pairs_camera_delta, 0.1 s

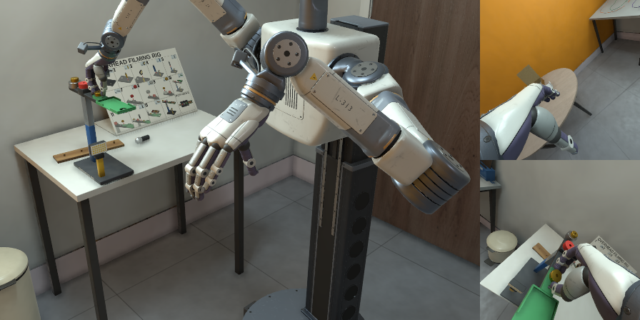R -458 -225 1660, 0 90 45, -73 -31 61, 24, tips 15 24 124, 24 63 125, 6 63 125, -10 40 66, -21 39 60. L -27 30 851, 0 90 44, 84 -24 48, 96, tips 15 12 123, 21 -106 124, 4 -106 125, -13 -107 122, -28 -104 102. Base. Camera 841, 0 -90 -45

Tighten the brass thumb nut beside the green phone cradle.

R: position x=+0 y=+1 z=-2 rotation rx=+0.0 ry=+3.1 rz=+1.6 grip=-3 thumb thumb_x=+0 thumb_y=+0 thumb_z=+0 index index_x=+0 index_y=-4 index_z=+0 middle middle_x=+0 middle_y=-4 middle_z=+0 ring ring_x=+0 ring_y=+0 ring_z=+0 little little_x=+0 little_y=+0 little_z=+0 | L: position x=-1 y=+2 z=-1 rotation rx=+0.1 ry=+0.0 rz=-0.1 | base forward=+0 left=+0 turn_left=+0.0
